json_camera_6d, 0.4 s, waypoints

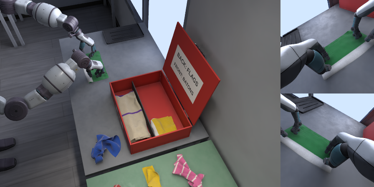R -318 -131 1675, -26 53 81, 86 -26 44, 20, tips 21 38 153, 30 78 154, 5 78 154. L -389 -282 1796, -16 77 61, -97 -1 -24, 20, tips 21 -38 153, 30 -78 155, 6 -78 154. Base. Camera 1254, 0 -63 -78
{"right": {"position": [-0.318, -0.131, 1.675], "rotation": [-0.442, -0.808, 0.389, 0.859, -0.257, 0.442], "gripper": 0.020, "thumb": [0.021, 0.038, 0.153], "index": [0.030, 0.078, 0.154], "middle": [0.005, 0.078, 0.154]}, "left": {"position": [-0.389, -0.282, 1.796], "rotation": [0.180, 0.632, -0.754, -0.971, -0.009, -0.239], "gripper": 0.020, "thumb": [0.021, -0.038, 0.153], "index": [0.030, -0.078, 0.155], "middle": [0.006, -0.078, 0.154]}, "base": [0.000, 0.000, 0.000]}

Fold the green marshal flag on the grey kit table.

{"right": {"position": [-0.318, -0.128, 1.677], "rotation": [-0.443, -0.808, 0.387, 0.858, -0.258, 0.443], "gripper": 0.020, "thumb": [0.022, 0.038, 0.153], "index": [0.030, 0.079, 0.154], "middle": [0.005, 0.078, 0.154]}, "left": {"position": [-0.389, -0.282, 1.797], "rotation": [0.180, 0.632, -0.754, -0.971, -0.010, -0.240], "gripper": 0.021, "thumb": [0.021, -0.037, 0.153], "index": [0.030, -0.079, 0.155], "middle": [0.006, -0.079, 0.154]}, "base": [0.000, 0.000, 0.000]}
